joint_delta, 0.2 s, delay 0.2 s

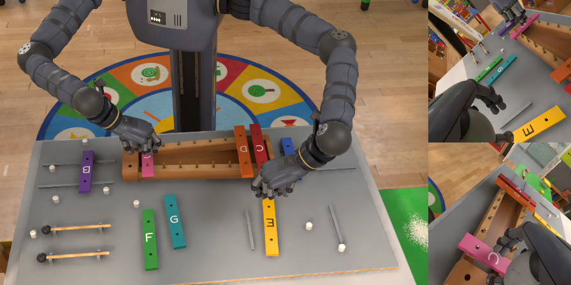R joints 68 16 -69 81 98 -78 -53, 488 45 84, -3 1 -100, -37 93 2, 34, tips 14 22 124, 23 71 125, 7 72 125, -10 41 63, -22 40 57. L joints 93 59 -96 57 130 -80 -80, 579 424 140, 0 0 -100, -27 96 0, 35, tips 16 -22 124, 23 -72 126, 6 -72 125, -10 -40 66, -21 -39 60. Torso joints 635. Camera 1389 499 1104, -68 -19 -71, -28 96 1

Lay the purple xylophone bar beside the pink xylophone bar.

R501589525447542449374501t500500500m500499500r500500502l500500502 L502500500499500498500499t500500500i500500500m500500500r500500499l500500499 T498
